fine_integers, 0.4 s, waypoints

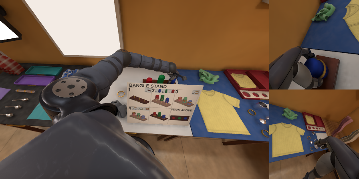R 503 -346 1181, 0 0 -100, 100 0 0, 96, tips 15 -12 123, 21 106 124, 4 106 125, -13 107 122, -28 104 102. L 678 179 847, 0 0 -100, -100 6 0, 54, tips 15 -12 124, 24 -82 125, 6 -81 125, -10 -43 56, -22 -42 51. Base. Head 45 55. Camera 101 51 1433, 41 40 -82, 71 -71 0
50298,-34615,118137,-22214,-22212,9,9600,1493,-1205,12306,2111,10565,12424,395,10633,12532,-1255,10668,12163,-2815,10435,10223,67840,17886,84705,-21530,22851,19,5394,1506,-1232,12434,2401,-8169,12540,626,-8083,12515,-996,-4277,5568,-2182,-4162,5112,0,0,0,7832,9600

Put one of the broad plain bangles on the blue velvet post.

50275,-34619,118128,-22213,-22215,4,9600,1492,-1200,12307,2112,10562,12425,393,10631,12533,-1256,10666,12164,-2816,10434,10224,67762,17904,83981,-21566,22816,-56,3959,1600,-3037,12229,2291,-7171,12461,629,-7193,12307,-1012,-4260,5565,-2104,-4037,5246,17,1,3,7810,9598
